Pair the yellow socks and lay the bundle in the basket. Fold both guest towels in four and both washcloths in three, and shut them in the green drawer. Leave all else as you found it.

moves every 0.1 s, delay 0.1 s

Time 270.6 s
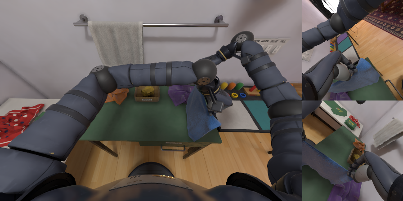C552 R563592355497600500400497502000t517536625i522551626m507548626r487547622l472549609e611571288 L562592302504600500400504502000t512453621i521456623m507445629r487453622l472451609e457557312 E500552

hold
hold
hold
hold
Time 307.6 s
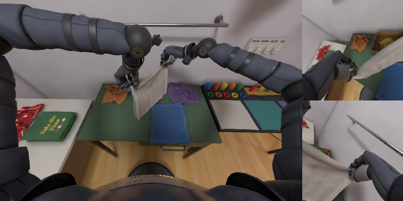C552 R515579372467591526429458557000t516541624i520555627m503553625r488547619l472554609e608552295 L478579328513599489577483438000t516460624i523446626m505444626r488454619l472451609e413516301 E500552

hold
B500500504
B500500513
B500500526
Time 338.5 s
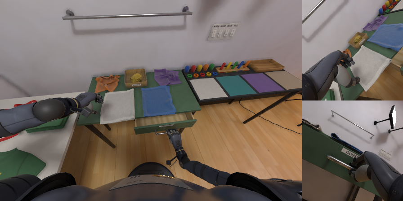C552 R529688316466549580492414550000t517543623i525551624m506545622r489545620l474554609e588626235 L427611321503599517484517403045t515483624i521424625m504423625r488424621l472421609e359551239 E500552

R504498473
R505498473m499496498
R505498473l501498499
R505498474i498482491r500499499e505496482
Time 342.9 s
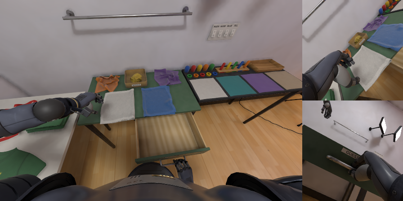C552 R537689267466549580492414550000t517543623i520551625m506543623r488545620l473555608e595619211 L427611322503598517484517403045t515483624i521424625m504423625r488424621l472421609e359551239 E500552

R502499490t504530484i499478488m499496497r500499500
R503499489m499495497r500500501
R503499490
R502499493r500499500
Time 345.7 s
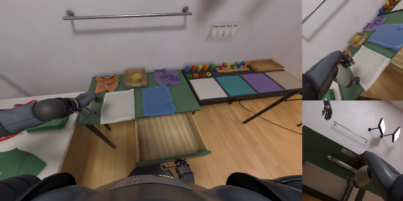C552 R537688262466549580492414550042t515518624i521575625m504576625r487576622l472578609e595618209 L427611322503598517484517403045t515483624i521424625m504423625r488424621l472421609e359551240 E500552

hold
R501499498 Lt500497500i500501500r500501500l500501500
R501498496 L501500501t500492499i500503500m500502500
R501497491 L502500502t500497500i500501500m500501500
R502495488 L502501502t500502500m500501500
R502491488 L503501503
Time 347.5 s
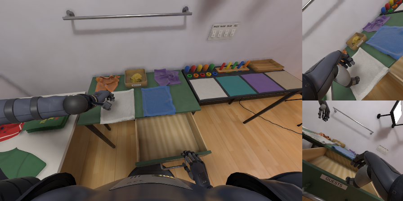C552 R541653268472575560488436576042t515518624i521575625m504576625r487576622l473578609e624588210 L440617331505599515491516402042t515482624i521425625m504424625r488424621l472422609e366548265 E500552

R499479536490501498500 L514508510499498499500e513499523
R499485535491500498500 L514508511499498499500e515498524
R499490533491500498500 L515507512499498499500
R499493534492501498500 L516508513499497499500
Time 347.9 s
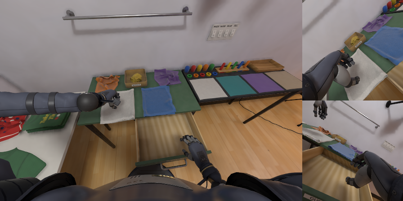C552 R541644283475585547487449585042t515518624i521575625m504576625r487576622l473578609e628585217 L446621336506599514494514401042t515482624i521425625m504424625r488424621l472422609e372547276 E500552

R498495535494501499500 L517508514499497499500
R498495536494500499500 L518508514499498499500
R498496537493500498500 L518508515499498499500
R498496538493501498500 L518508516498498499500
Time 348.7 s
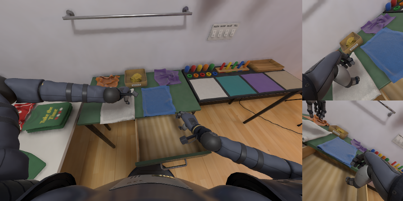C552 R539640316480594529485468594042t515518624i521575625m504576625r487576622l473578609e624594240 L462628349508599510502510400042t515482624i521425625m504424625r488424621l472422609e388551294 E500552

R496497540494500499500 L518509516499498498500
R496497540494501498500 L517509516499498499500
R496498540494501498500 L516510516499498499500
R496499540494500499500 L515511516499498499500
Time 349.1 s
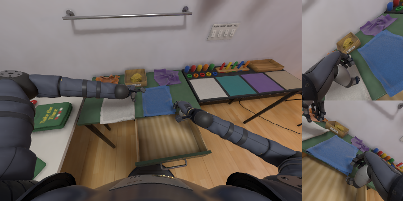C552 R538639334482597519485478596042t515518624i521575625m504576625r487576622l473578609e618597256 L470632357510599508506508400042t515482624i521425625m504424625r488424621l472422609e397553301 E500552

R497499539494500499500 L514511515499498499500
R497498537494500499500 L513511514499497499500
R497499536495500499500 L512512513499497499500
R497504535497500499500 L511514513
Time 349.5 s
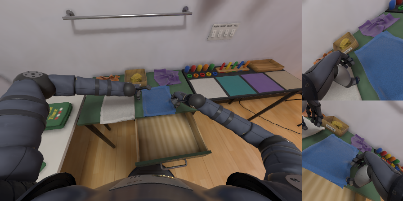C552 R536638351484598509485488598042t515518624i521575625m504576625r487576622l473578609e610598270 L476637364511599506509505401042t515482624i521425625m504424625r488424621l472422609e405558305 E500552

R497508534498501499500 L510515512500499499500e517508506
R497513533498501499500 L509515511500498499500
R497516531498500500500 L508516511
R497518528499500500500 L507516509500499500500
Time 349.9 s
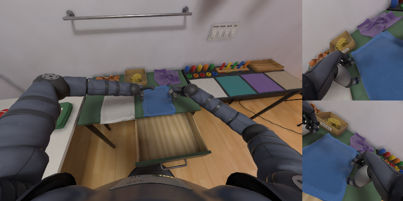C552 R535642366485599504485493599042t515518624i521575625m504576625r487576622l473578609e601599280 L481644369512599506512504401042t515482624i521425625m504424625r488424621l472422609e413562308 E500552

R497517525499500500500 L505514508500498499500
R498515520 L504512506
R499513516500500499500 L503510505500499500500
R498510513500500499500e489498510 L503508504
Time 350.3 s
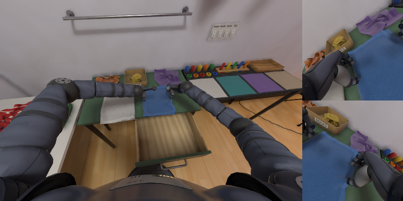C552 R533651378485599502485496599042t515518624i521575625m504576625r487576622l473578609e590599288 L484651373513599506514504401042t515482624i521425625m504424625r488424621l472422609e419568309 E500552

R499508511 L502506504
R500505507 L502505502
R499503504499501500500 L501503501
hold
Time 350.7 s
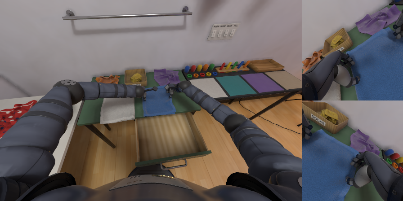C552 R533653382486599501484496599042t515518624i521575625m504576625r487576622l473578609e588598290 L484653375513599506515504401042t515482624i521425625m504424625r488424621l472422609e421569309 E500552

R500500500500500500500
hold
hold
R500502499 L500502500
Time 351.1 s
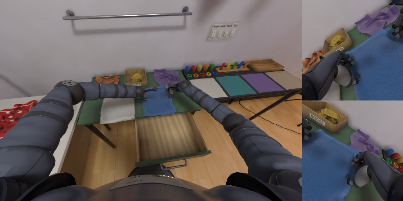C552 R533654383486599501485497599042t515518624i521575625m504576625r487576622l473578609e587598291 L485654375513599506515504401042t515482624i521425625m504424625r488424621l472422609e421570309 E500552

R500505499 L500505499
R499507499 L500507499
R499508499 L500508499
R500509499 L501509498500499499500e504503500
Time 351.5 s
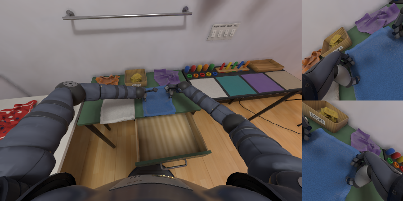C552 R533656382486599501485497599042t515518624i521575625m504576625r487576622l473578609e586599290 L485656375513599506515504401042t515482624i521425625m504424625r488424621l472422609e421571309 E500552

R500509500 L501509498
R500507500 L500507499
R500506499 L500506499
R500506499 L500505499
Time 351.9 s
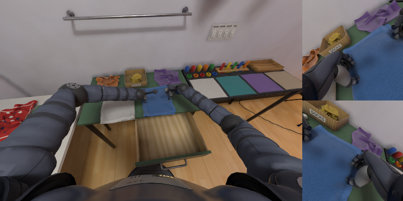C552 R533659383486599501485497599042t515518624i521575625m504576625r487576622l473578609e585600291 L485659375514599506516504401041t515481624i521425625m504425625r488424621l472422609e423573309 E500552

Lt499501500m500499501
L500505500
Ri501501500
Rt500504500i501497500m500496500r500496500l500495500 Lt500497500i500504500m500503500r500504500l500505500
Rt500505500m500495500r500495500 Li500505500m500504500r500505500
Ri500496500r500495500l500495500 Lt500496500m500504500r500505500l500505500
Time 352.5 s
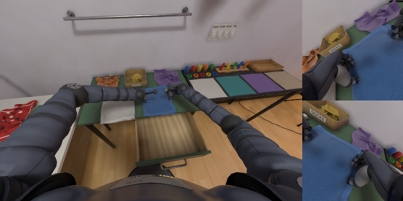C552 R533659383486599501485496599041t515519624i521575625m504575625r487575622l472577609e585600291 L485659375514599506516504401040t515481624i521425625m504425625r488425621l472423609e423573309 E500552

Rt500504500i500496500m500495500r500495500l500495500 Li500505500m500504500r500505500l500505500
Rt500504500r500495500l500495500 Lt500496500i500505500m500504500r500505500l500505500
Rt500504500i500496500m500496500r500495500l500495500 Li500505500m500504500r500505500l500505500
Rt500505500i500496500m500496500r500495500l500495500 Lt500501500i500505500m500504500r500505500l501505500
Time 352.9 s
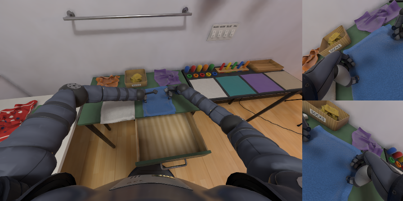C552 R533659383486599501485497599032t515522624i521570625m504570625r487569622l472570609e585600291 L485659375514599506516504401034t515479624i521431625m504430625r488432621l472430609e423573309 E500552

Rt500505500m500496501r500495500l500495500 Li500506500m500504501r500505500l501505500
Rt500506500i500496501m500496501r500495500l500495500 Li500506500m500504501r500505500l500505500
Rt499506499i500496500m500496500r500495500l500495500 Li500506499m500504500r500505500l500505500
Rt499506500i500495500m500495500r500494500l500495500 Li500507499m500505500r500505500l500505500
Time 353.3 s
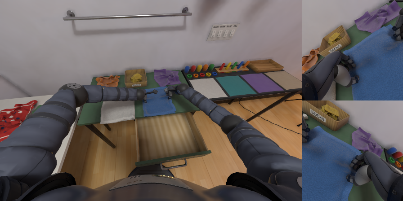C552 R533659383486599501485497599025t516526625i521566625m504566625r487563622l472563609e585600291 L485659375514599506516504401029t515479624i521437626m504434625r488438621l473436609e423573309 E500552

Rt499506500i500494500m500495500r500494500l500495500 Lm500505500r500505500l500505500
Rm500496500r500494500l500495500 Li500505500r500505500l500505500
Rt500507500i500494500m500496501r500494500l501495500 Li500504500m500504500r500505500l500505500
Rt500508499i500493499m500496500r500494499l501495500 Li500505500m500504500r500505500l500505500
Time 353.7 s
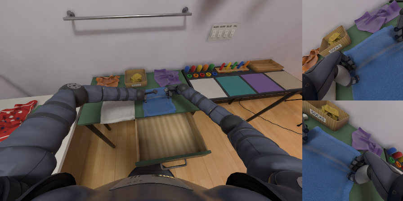C552 R532659383486599501485496599015t515530625i521560626m504560625r487557622l472557609e585600291 L485659375514599506516504401023t515480624i521443625m504440625r488445622l472443609e423573309 E500552

Rt500504499i500493499m500495500r500493499l500495500 Li500505500m500504500r500505500l500505500
Ri500493500m500494500r500494499l500495500 Li500506500m500504501r500505500l500505500
Ri499493499m500499500 Li500506499m499504500r500504500
Ri499492498 Li500505498m499504500
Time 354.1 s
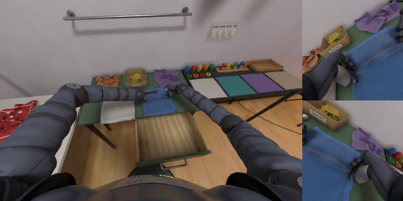C552 R532659383486599501485496599010t515531625i522555626m504557626r487549622l472551609e585600291 L485659375514599506516504401019t515480624i521448626m505444625r488451622l472449609e423573309 E500552

Rt500511497m500496498 Li500504499m500505500
Rt502524492i499487495m500493497
Rt504536485i498481491m500489496 Lm500504501
Rt504537483i498479490m500489496 Lm500504500
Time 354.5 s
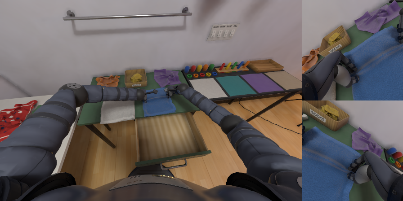C552 R532659383486599501485496599007t516533625i522553626m504556625r487548621l472549609e585600291 L485659375514599506516504401014t516480624i521452625m504449625r488453622l472451609e423573309 E500552

Rt504536483i497479490 Lt500488499i500502499m500501499
Rm501489495 Lt501474494i499509496m500503497
Rt504536483i498477490 Lt503463488i498515493m501507496
Rt504536482 Lt503463486i497518491m501509496
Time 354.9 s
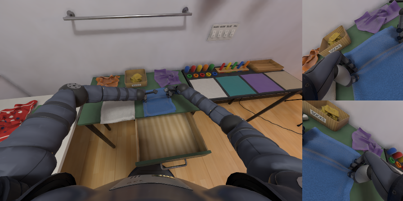C552 R532659383486599502485496599004t516536624i522553626m503555625r487548621l472549609e585600291 L485659375514599506516504401006t516473624i522453625m504450624r488453622l472451609e423573309 E500552

Rm502488495 Lt503465486m501510496
Rt504537482i497477489 Lt503464485m500511495
Lm500512495
Lt503464485
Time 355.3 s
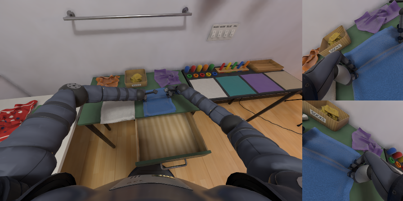C552 R532659383486599502485496599003t516535625i522553626m505555626r487548621l472549609e585600291 L485659375514599506516504401004t516471624i521453625m506451625r488453622l472451609e423573309 E500552

Ri497476489 Li497519490
hold
Lt503463484
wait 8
Rt503533485i497480491m500491495r500502501l499502501 Lt503468487i498516492m499508495r500497500l500498500
Rt501514494i499499499m499503499r500512502l498509501 Lt501484495i499499499m499494499r499489501l498490501
Rt499492499i499515499m499511499r500521501l498520501 Lt499504500i500483502m499481501r499478502l499479501
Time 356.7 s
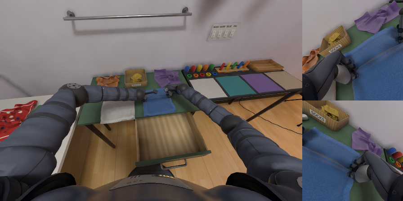C552 R532659383486599502485496599003t516535625i522553626m505555626r487548622l472550609e585600291 L485659375514599506516504401003t516470624i521452625m505451626r488453622l472450609e423573310 E500552

Rt499483500i499521499m499516500r500522501l500522500 Lt499512500i501476500m500476501r500479500l500478500
Rt499480500i499521498m500516500r501516499 Lt499516501i500477499m500480500
Rt499482500i499517498m500517501r501514498l501508499 Lt499515501i500480498m500481500r501492499l501491499
Rt499486499i499511498m500514500r501512498l502506499 Lt499512500i500487498m500485499r500494499l501495499
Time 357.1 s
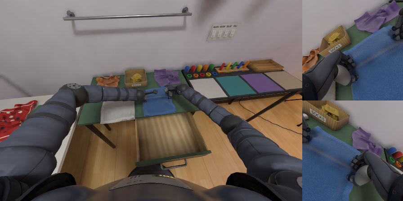C552 R532659383486599501485497599031t516524624i521571625m504569624r487570622l471572610e585601291 L485659374514599506516504401030t515476624i521430625m504432625r487430622l471428610e423573309 E500552

Rt499490500m500511501r501509498l501504499 Lt499510500i500492499m499489500
Ri500498501 Lt499510500i500501500
Rt500508500i501495501m500501501r500496501l500499500 Lt500496500i500503501m500497501r500501500
Rt501523497i500488500m500495500r499493502 Lt501483498i500509501m500503501r500501500
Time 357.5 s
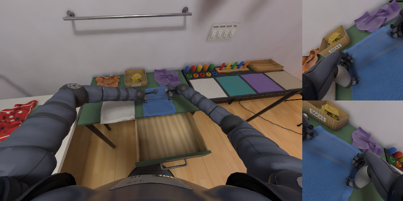C552 R533659383486599501485497599049t515516623i520581624m504578624r489582620l472577609e585601290 L485659374514599506516504401047t515481623i521418624m504421623r487424621l472423609e423573309 E500552

Rt503535491i500483498m500491499 Lt502471493i500514499m500507500l500501500
Rt502530491i500484498m500490499r499495500l500498500 Lt503468490i500517498m500509500
Rt501513496m500492500r500493500l500495500 Lt502482494i500512498m500508500r500503500l500503500
Rt499497503i500496500r500492500l500493500 Lt500499501i500504499r500505500l500505500
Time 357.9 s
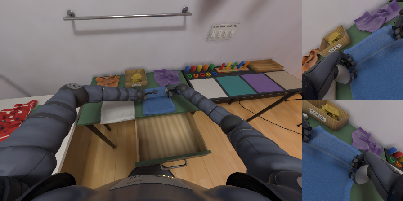C552 R532659382486599501485497599008t518546617i521567624m504571623r487574621l472575609e585601290 L485660374514599506516504401009t517454617i521431624m504428623r487425621l472423609e423573309 E500552

Rt498493504i500498500m500496501r500493500l500493500 Lt499506504i500503500m500503501r500506500l500506500
Rt498492504i500499500r500495500 Lt499508504i500501500m500502501
Rt498493502r500496500l500496500 Lt499508504i500499501r500503500l500503500
Rt499494502i500500501 Lr500503500l500503500
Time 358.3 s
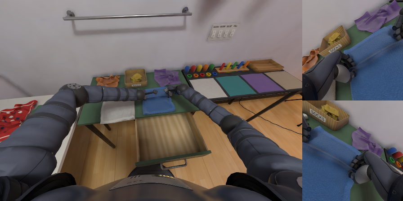C552 R532659383486599502485496599013t517538622i521566624m504567624r488566621l472568609e585601290 L485659375513599507516505401014t516460621i521432624m504429624r487432621l472430609e423573309 E500552

Rt499495502i500501501 Lt499505502
Rt499495502i500502501m500500501 Lt499504501
Rr500498500l500499500 Lt499504501i500499500r500501500
Ri500501500m500499501 Lt499504501
Rr500498500 Lt499504501
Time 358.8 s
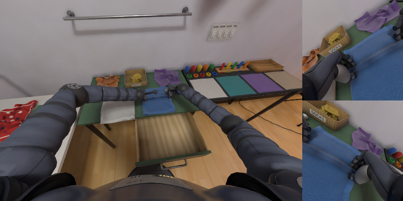C552 R532659383486599502485496599018t516533623i521567625m504567625r488564622l472565609e585601290 L485659375513599507516505401019t516464623i521431625m504429625r487434621l472432609e423573309 E500552

Lt499504501i500499501
hold
Lt499504501i500499500
R501502499 L500501499
R501497499 L500496499
R500494498 L500493498
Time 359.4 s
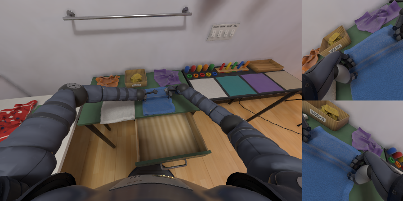C552 R533659382486599501485497599019t516532624i521567625m504567625r488562622l472565609e585600290 L485659374513599506516504401022t515467624i521430625m504430625r487435621l472432609e423573309 E500552

R500493498l501499500 L500493497
R501494495 L501494494t500501500
R502496490t500499500 L501496490t500513500i500495500m500495500r500490500l500490500
R502498490t500489500i500506500m500507500r500510500l500510500 L502498490m500494500r500489500
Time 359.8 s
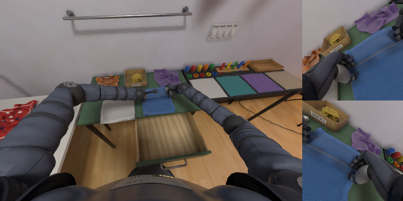C552 R533656380486599501485497599020t515531624i521567625m504566625r488562622l473564609e588600288 L485656371514599506516504401027t515471624i521429625m504429625r487433621l472430609e420571309 E500552

Rt500487500i500508500m500509500l500511500
Rr500510500l500511500 Lr500497500
Rr500506500l500506500 L500501500
Rr500504500
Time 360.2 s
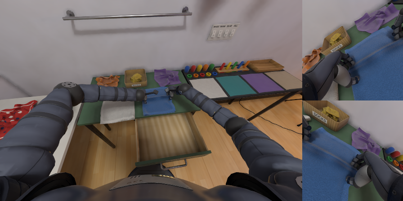C552 R533656378486599501485497599040t515519624i521575625m504575625r487573622l473575609e589600288 L485656370513599506516504401041t515481624i521425625m504425625r487424621l472422609e420571308 E500552

Rl500502500 L500500499
hold
R500503500 L500502500
R500506500501500500500 L500505501
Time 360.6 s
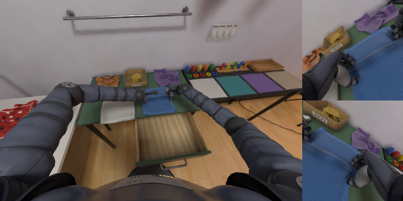C552 R533656379486599501485497599042t515518624i521575625m504575625r487576622l473578610e589600288 L485656370514599506516504401042t515481624i521425625m504425625r487424621l472422609e420571309 E500552

R500507500 L500507501
R500507500501500500500 L500507501501500501500
R500507500 L500507501
R500507500 L499506501501500500500
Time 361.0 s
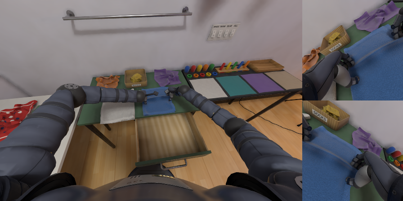C552 R533659379486599502485496599042t515518624i521575625m504575625r487576622l473578609e588601287 L486659370513599507515505401042t515482624i521425625m504425625r487424621l472422609e421573308 E500552

R500506500500500500500 L499505501m500500501e502500501
Rm499501500
hold
Rt500501501
